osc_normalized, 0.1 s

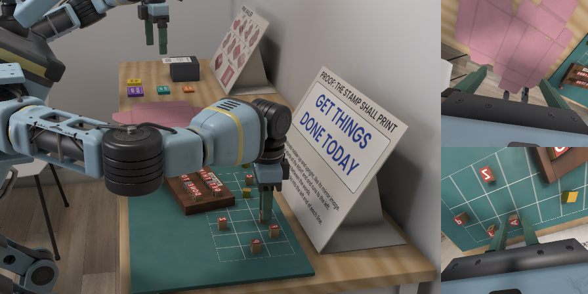R 560 -449 42, 1 -1 -100, 37 93 0, 30. L 519 137 273, 0 0 -100, 0 -100 0, 110. Base. Camera 74 -1271 620, 38 83 -41, 91 -42 1

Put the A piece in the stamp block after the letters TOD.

[-0.001, -0.001, -0.018, 0.004, -0.007, -0.002, 0.74, 0.000, 0.000, 0.000, 0.000, 0.000, 0.000, -1.00, 0.000, 0.000, 0.000]
